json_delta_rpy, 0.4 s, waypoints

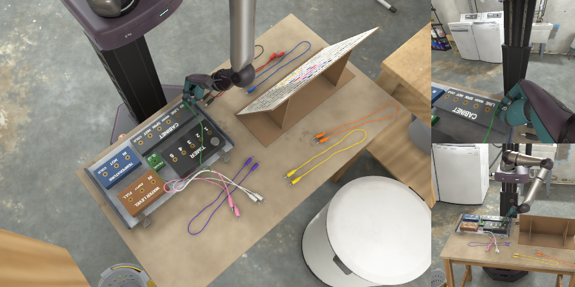R 284 30 60, 0 -62 -79, -100 -1 0, 0, tips 16 36 124, 17 52 126, 6 44 67, -10 41 60, -21 41 54. Base. Camera 845 -233 1149, -33 21 -92, 63 77 -5

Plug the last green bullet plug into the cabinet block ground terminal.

{"arm": {"position": {"x": 0.7, "y": -0.1, "z": 0.5}, "rotation": {"roll": 0.3, "pitch": 0.0, "yaw": 0.1}, "grip": 0.02, "thumb": {"thumb_x": -1.5, "thumb_y": -4.3, "thumb_z": -0.1}, "index": {"index_x": -1.2, "index_y": 8.9, "index_z": 0.0}, "middle": {"middle_x": 0.0, "middle_y": -1.1, "middle_z": 6.2}, "ring": {"ring_x": 0.0, "ring_y": 0.0, "ring_z": 2.0}, "little": {"little_x": 0.5, "little_y": -1.5, "little_z": 3.1}}, "base": {"forward": 0.2, "left": 0.0, "turn_left": 0.0}}
